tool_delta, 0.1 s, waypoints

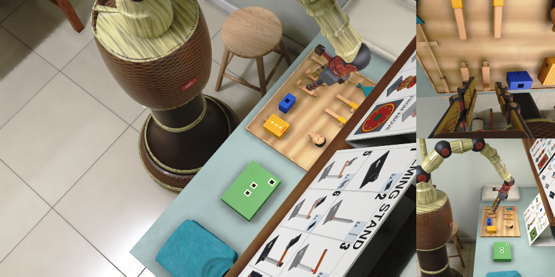R 194 1441 843, -32 91 27, -65 0 -76, 38. Base. Camera 1541, -11 91 41, 99 12 0

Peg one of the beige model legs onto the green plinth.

R504502507501501501500 B501500500
